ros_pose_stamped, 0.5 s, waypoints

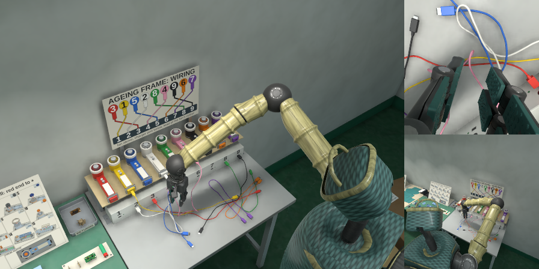R 723 46 146, 2 -3 -100, 94 33 1, 31. Camera -10 711 1464, 49 -54 -68, -73 -69 2
pose: {position: {x: 0.7230, y: 0.0460, z: 0.1457}, orientation: {x: 0.579, y: 0.815, z: -0.005, w: 0.015}}
gripper: {position: 0.0307}

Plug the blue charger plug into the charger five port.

pose: {position: {x: 0.6593, y: 0.0750, z: 0.1200}, orientation: {x: 0.859, y: 0.512, z: -0.001, w: 0.005}}
gripper: {position: 0.0505}
